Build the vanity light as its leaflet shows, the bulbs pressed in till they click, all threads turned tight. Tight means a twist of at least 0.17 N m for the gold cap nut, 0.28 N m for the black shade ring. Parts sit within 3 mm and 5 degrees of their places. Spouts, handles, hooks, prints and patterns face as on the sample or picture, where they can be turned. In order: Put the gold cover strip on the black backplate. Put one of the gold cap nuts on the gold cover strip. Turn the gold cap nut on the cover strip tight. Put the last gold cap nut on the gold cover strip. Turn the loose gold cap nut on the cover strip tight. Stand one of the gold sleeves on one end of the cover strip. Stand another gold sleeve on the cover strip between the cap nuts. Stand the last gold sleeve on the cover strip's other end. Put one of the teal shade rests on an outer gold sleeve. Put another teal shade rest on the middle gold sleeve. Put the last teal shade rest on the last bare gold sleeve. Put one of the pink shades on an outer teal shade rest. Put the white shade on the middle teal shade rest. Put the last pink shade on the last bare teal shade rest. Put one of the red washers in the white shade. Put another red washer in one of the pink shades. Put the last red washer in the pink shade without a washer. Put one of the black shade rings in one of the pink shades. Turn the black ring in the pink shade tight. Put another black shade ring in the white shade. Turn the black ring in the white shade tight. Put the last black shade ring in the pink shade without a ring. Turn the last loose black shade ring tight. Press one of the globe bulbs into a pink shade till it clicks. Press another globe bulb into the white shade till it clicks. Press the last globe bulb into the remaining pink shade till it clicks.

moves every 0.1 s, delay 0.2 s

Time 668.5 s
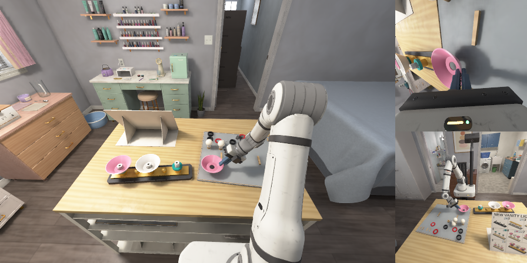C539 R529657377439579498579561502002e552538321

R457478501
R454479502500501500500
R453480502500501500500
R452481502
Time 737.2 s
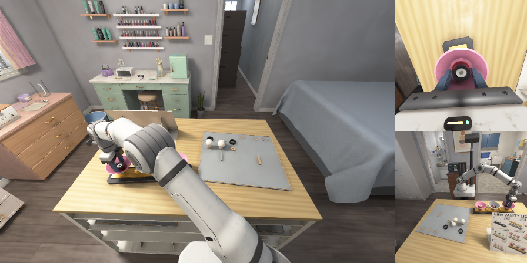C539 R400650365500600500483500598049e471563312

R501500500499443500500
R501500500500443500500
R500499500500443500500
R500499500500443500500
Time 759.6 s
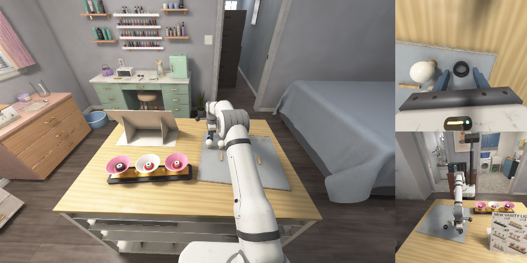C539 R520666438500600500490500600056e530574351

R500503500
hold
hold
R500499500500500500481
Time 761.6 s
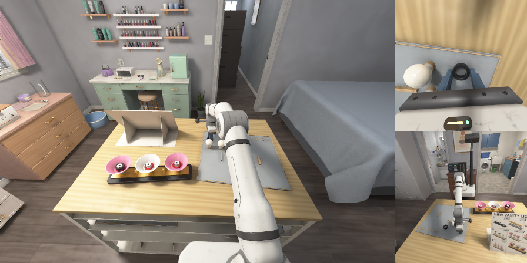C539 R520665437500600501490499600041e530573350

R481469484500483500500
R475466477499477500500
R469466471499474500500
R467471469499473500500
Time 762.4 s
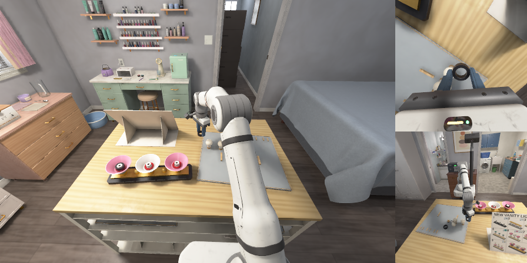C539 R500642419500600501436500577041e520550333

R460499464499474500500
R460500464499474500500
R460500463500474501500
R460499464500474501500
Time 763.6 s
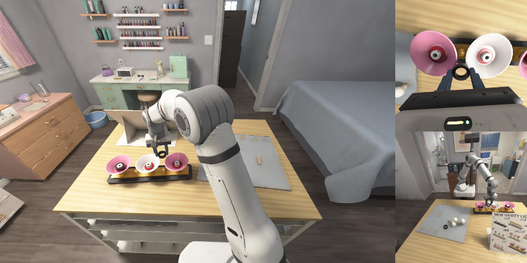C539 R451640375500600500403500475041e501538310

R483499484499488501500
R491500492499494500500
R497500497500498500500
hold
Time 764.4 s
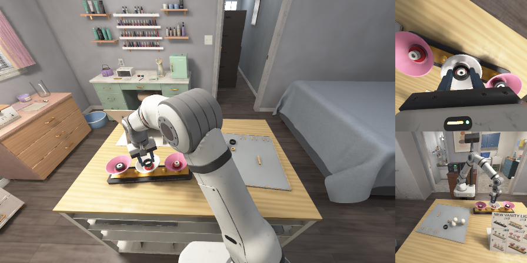C539 R438640363500600500414500449041e496537305

R493516514
R496519507
R499516502
R500511501500504500500
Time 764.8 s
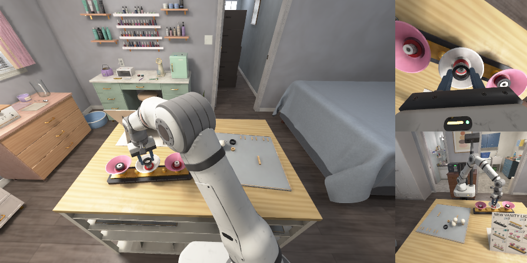C539 R436645368500600500414500449041e492542309

R500506500500523500500
R500503500501544500500
R500503500500555500500
R500503499500558500500
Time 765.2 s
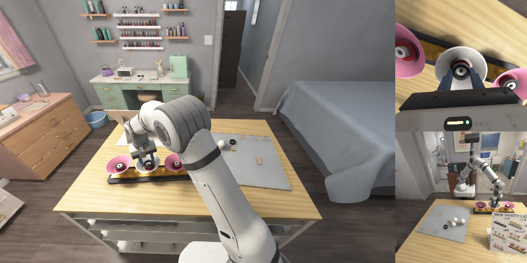C539 R436648368500600500405500469040e491544311

R499503499501558500500
R499503499501557500500
R499503500500557500500
R499503500500558501500
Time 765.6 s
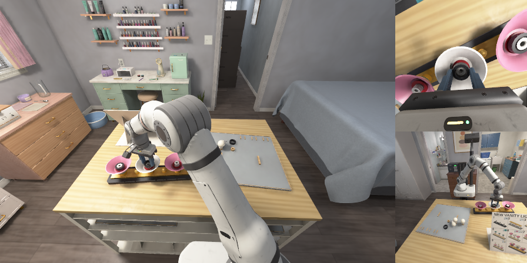C539 R436648368500600500408500540040e491543310

R498503500501558501500
R498503500500558500500
R498503500501558500500
R498503501501558500500
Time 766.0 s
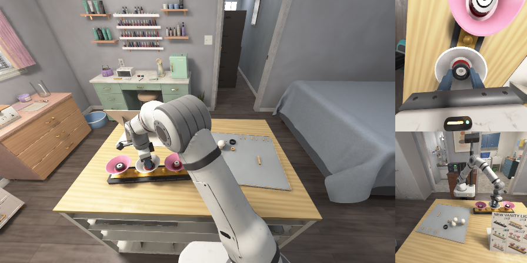C539 R436648368500600500478500597040e491544311

R498503501501558501500
R498503501501558501500
R498503501501558500500
R498503502501557500500
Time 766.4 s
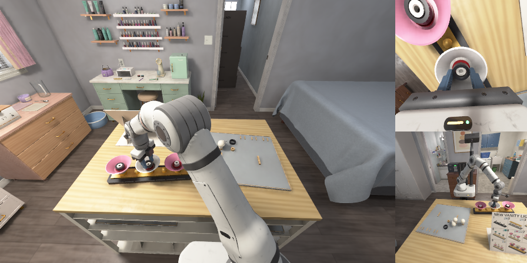C539 R436648368500600500549500587040e491543311

R498503502501557500500
R499503502501558500500
R499503502501558500500
R499503502501558500500
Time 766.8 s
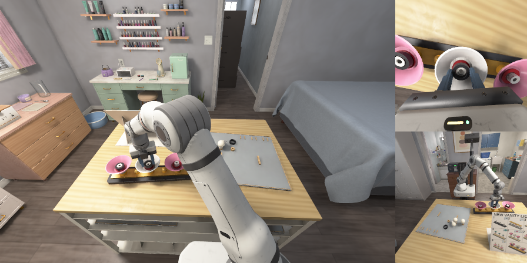C539 R436649368500600500599500513040e491544311

R499503502501558500500
R500503502501558500500
R500503502501558500500
R500503502501558500500
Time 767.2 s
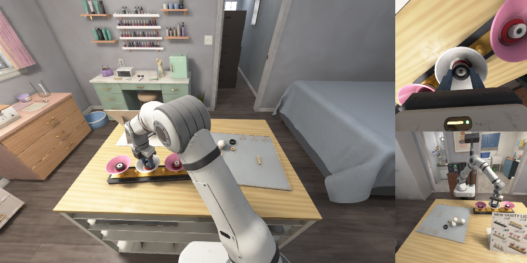C539 R436649368500600500582500443040e491544311

R500503502501558500500
R501503501501558499500
R501503501501557499500
R501503501501553499500
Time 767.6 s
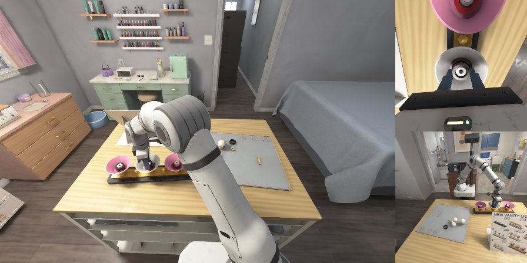C539 R435649368499600500502500400040e491544311

R501503501501535500500
hold
R500502500
hold
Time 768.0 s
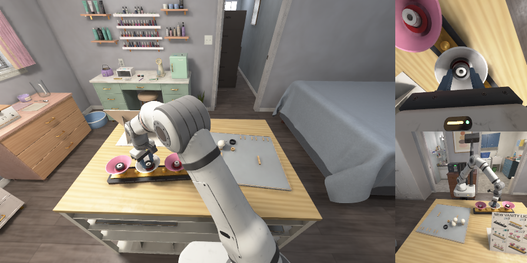C539 R435649368499600500446500416040e491544311

R500502500500501499510
R500502500500501499509
hold
hold
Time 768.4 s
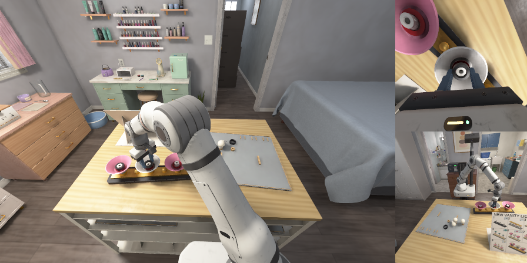C539 R435649368500600500443500418043e491544311

R500500500501496500500
R500499500500476500500
R500499500500455500500
R501500500500445500500
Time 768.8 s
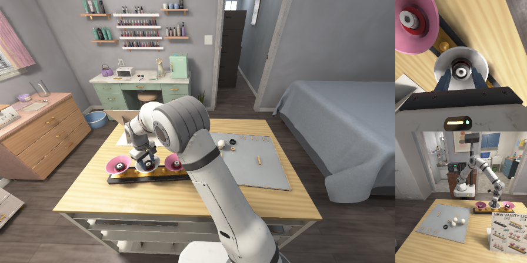C539 R435649368500600500455500410049e491544311

R501500500500444500500
R500499500499443500500
R500499500499443500500
R500500500500443500500
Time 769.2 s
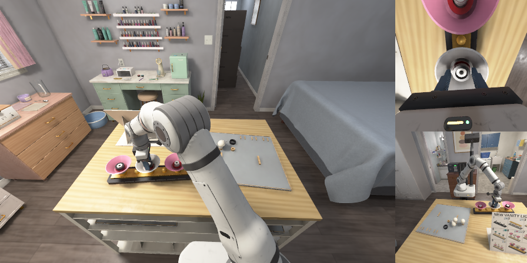C539 R436649368500600501524501403049e491544311

R500500500500443500500
R500500500499443500500
R500500500499443500500
R500500500500443500500
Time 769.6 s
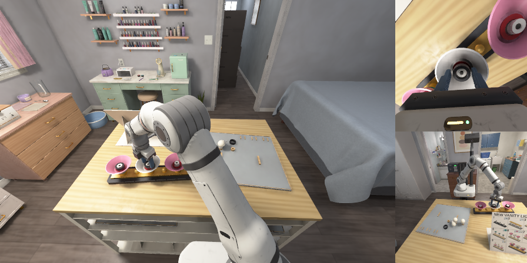C539 R436649368500600500593500463049e491544311

R500499499500443500500
R500499499500443500500
R500500500500443500500
R500500500500443500500
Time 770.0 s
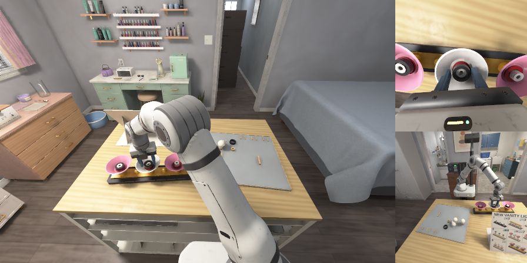C539 R436649368500600500594500534049e491544311

R500500500500443499500
R500500500500443499500
R500500500499443500500
R500499500499442500500
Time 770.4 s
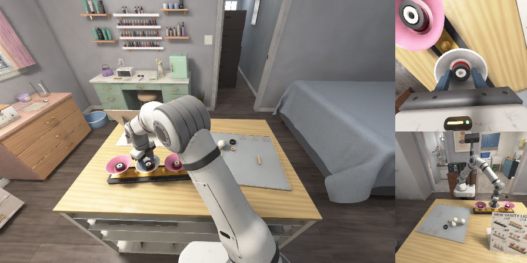C539 R436649368500600501538499593049e491544310

R500499500500443500500
R500500500500443500500
R500500500500443500500
R500500500500443500500
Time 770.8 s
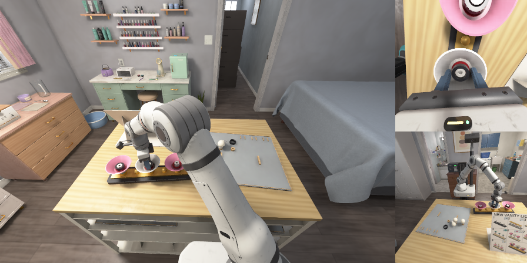C539 R436649368500600500447500585049e491544311

R500499499500443500500
R500499500500443500500
R500500500499443500500
R500500500499443500500
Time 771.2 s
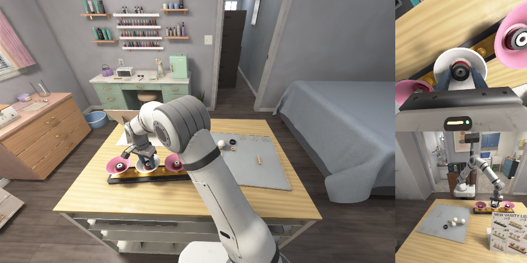C539 R436649368500600501404500528049e491544310

R500500500500446500500
R500499500500466500500
R500500500500487500500
R500500500
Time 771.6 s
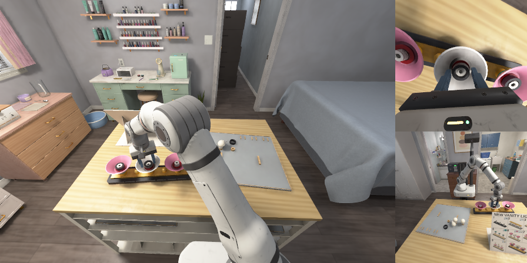C539 R436649368500600500412500452049e491544311

R501500500500500500487
hold
hold
hold
hold
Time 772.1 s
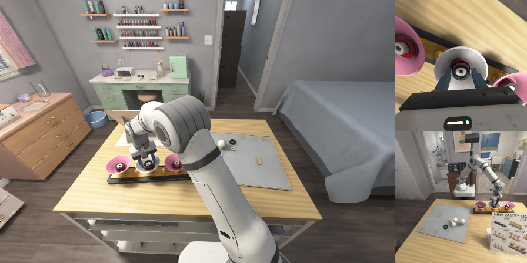C539 R436649368500600500415500448045e491544311

hold
R500500500500500500494
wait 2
R500500500500524500500
R500500500500547500500
R500500499501556500500
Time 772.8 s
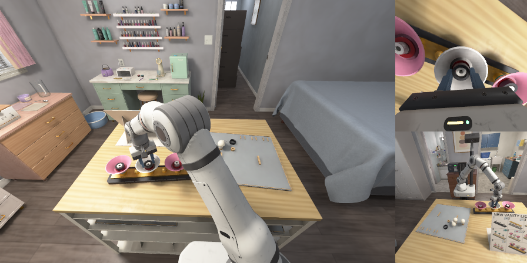C539 R436649368500600500409500459041e491544311

R499500499501557500500
R499500499500557500500
R499500499500557500500
R498500499500557500500
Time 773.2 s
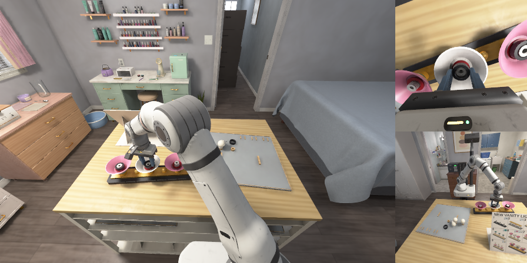C539 R436649368500600500408500540041e491544311

R498500500500557500500
R498500500500557500500
R498500500501558500500
R498500500501558500500
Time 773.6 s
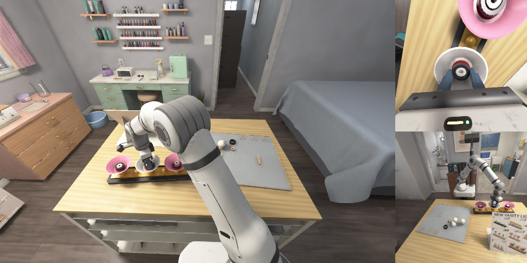C539 R436649368500600500468500595041e491544311

R497500501501557501500
R498500501501557501500
R499500501501557501500
R499500501501557501500
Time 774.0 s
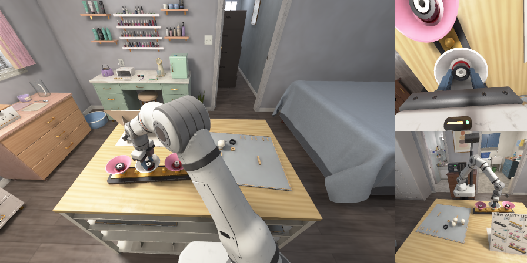C539 R436649368501600500540500592040e491544311

R499500501501557500500
R499500501501558500500
R499500501501558500500
R499500501501557500500
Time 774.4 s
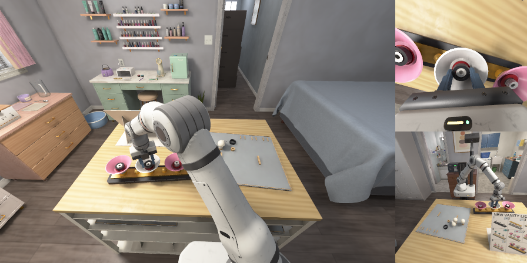C539 R436650368500600500598500522040e491544311

R499500501501557500500
R499500501501557499500
R499500501501557499500
R499500501501557500500
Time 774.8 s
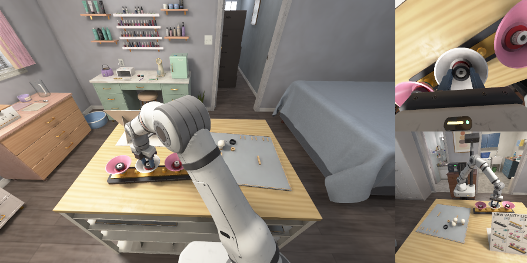C539 R436650368500600500582500442040e491544311

R499500501501557500500
R499500501501558500500
R499500501501558500500
R499500501501557500500
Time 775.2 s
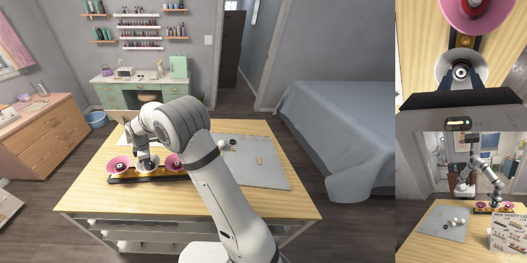C539 R436650368500600500511500401040e491544311

R499500501501553500500
R499500501501534500500
R499500501501513500500
hold
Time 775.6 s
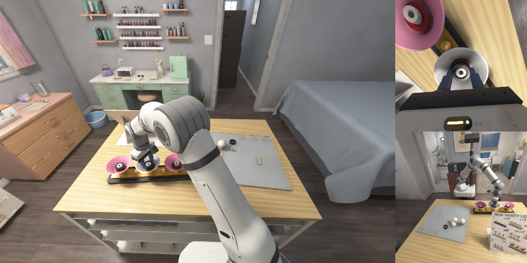C539 R436650368500600500447500415040e491544311

hold
R499500501501500500510
R499500501501500500509
hold
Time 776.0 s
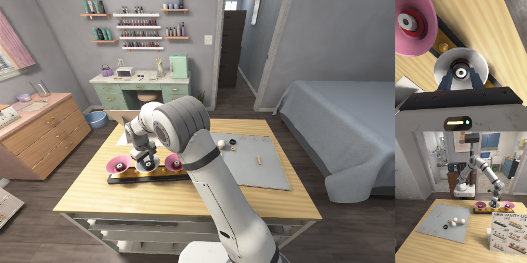C539 R436650368500600500443500418040e491544311

hold
R501499500500496500500
R500499500500476500500
R500499500500455500500
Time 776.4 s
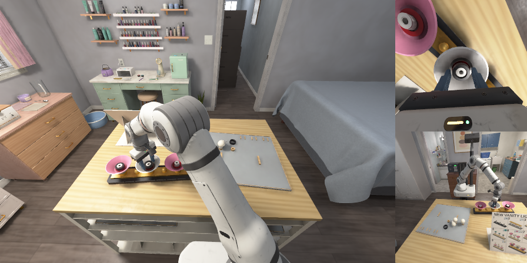C539 R436650368500600500443500418049e491544311

R500500500500445500500
R500500500499443500500
R500500500499443500500
R500500500500443500500
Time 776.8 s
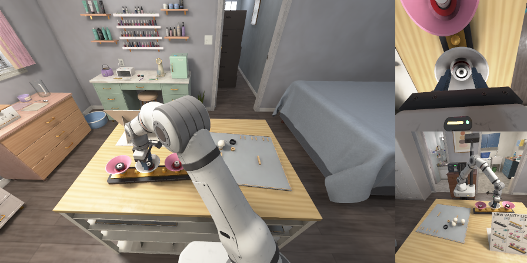C539 R436650368500600501503501400049e491544311

R500499499500443500500
R500499499500443500500
R500500500500443500500
R500500500500443500500
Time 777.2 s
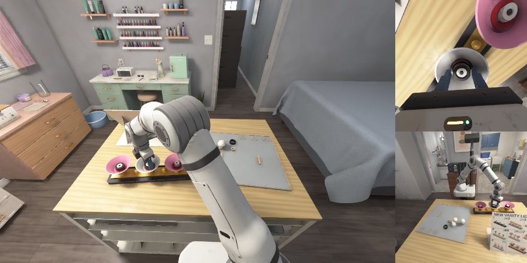C539 R436650368500600500583500444049e491544311

R500500500499443499500
R500500500499443499500
R500500500500443500500
R501499500500443500500
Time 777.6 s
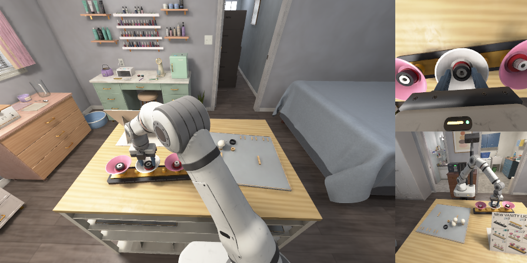C539 R435650368500600500597500523049e491544311

R501499500500442500500
R500500500499442500500
R500500500499443500500
R500499500500443500500
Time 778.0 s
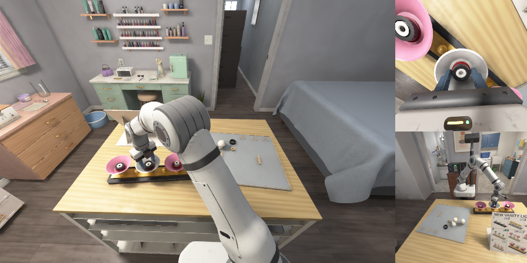C539 R436650368500600500556500583049e491544311

R500499500500443500500
R500500500500443500500
R500500500500443500500
R500500500500443500500
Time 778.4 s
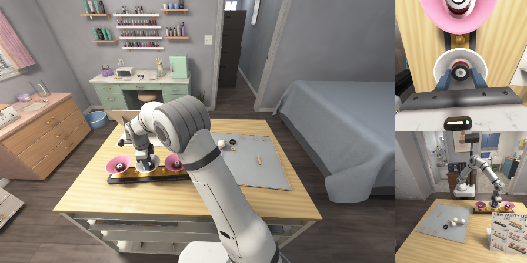C539 R436650368500600500466500594049e491544311

R500499500500443500500
R500500500500443500500
R500500500500443500500
R500499499500443500500
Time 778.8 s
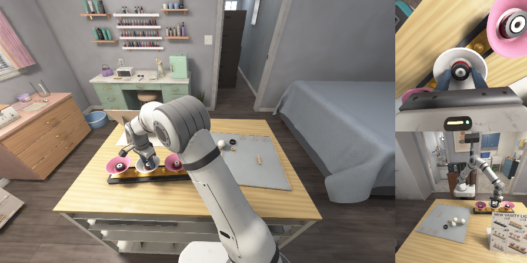C539 R436650368500600500412500548049e491544311

R500499500500442500500
R500500500500446500500
R500500500500466500500
hold
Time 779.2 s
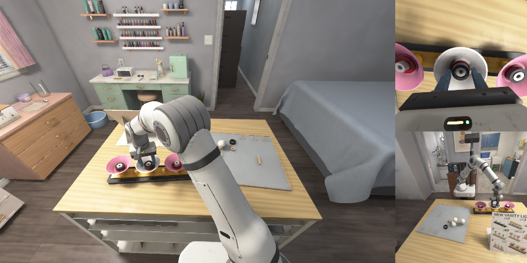C539 R436649368500600501406500467049e491544311

R500499500500498500500
R500500500500500500487
hold
hold
